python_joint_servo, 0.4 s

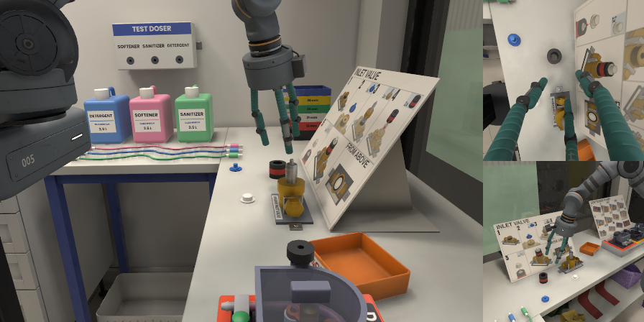R joints 24 -71 36 97 -7 34 87, 529 290 119, 20 23 -95, 73 61 30, 70. Torso joints 764. Camera 464 -437 311, -4 95 -32, 100 3 -2
arm.servo_j([0.424, -1.242, 0.627, 1.691, -0.127, 0.598, 1.511])
arm.gripper.move(0.070)
torso.move(0.764)

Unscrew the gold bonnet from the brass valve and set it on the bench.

arm.servo_j([0.402, -1.112, 0.593, 1.623, -0.236, 0.923, 1.567])
torso.move(0.765)
